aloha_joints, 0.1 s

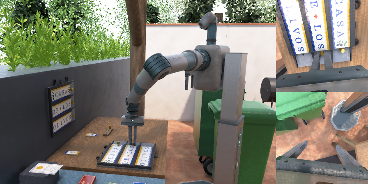R joints 91 88 -96 142 -94 87 -126, 345 -414 1037, 0 0 -100, 0 100 0, 128. L joints 51 91 -94 120 66 -53 -28, 318 533 826, 0 -1 -100, 90 43 0, 14. Torso joints 802. Base. Camera -401 1556 1367, 55 -82 -18, -83 -56 1
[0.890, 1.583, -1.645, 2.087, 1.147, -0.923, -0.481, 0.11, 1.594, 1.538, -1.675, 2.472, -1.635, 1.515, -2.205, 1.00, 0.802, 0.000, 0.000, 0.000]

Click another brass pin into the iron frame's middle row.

[0.890, 1.583, -1.645, 2.086, 1.149, -0.924, -0.482, 0.22, 1.594, 1.538, -1.675, 2.472, -1.636, 1.514, -2.205, 1.00, 0.802, 0.000, 0.000, 0.000]
